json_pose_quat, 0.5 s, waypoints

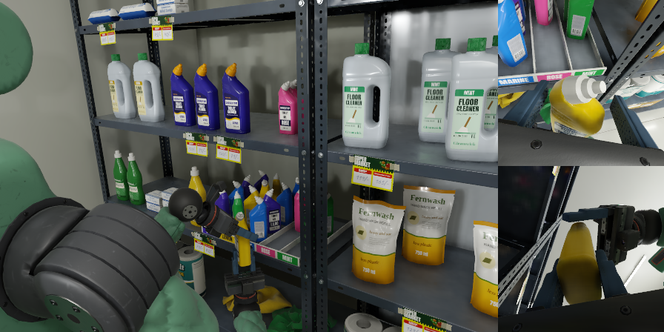R 702 -102 66, 0 -1 100, -63 77 1, 36. L 712 -111 128, 65 -48 -59, -60 -80 0, 77. Base. Camera -236 -583 642, 86 41 -29, 41 -91 -6
{"right": {"position": [0.702, -0.102, 0.066], "rotation": [0.942, 0.003, -0.001, 0.337], "gripper": 0.036}, "left": {"position": [0.712, -0.111, 0.128], "rotation": [0.144, 0.846, -0.280, 0.430], "gripper": 0.077}, "base": [0.000, 0.000, 0.000]}

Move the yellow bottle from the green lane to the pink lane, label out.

{"right": {"position": [0.701, -0.103, 0.067], "rotation": [0.796, 0.001, 0.000, 0.605], "gripper": 0.000}, "left": {"position": [0.712, -0.107, 0.130], "rotation": [0.086, 0.874, -0.170, 0.446]}}
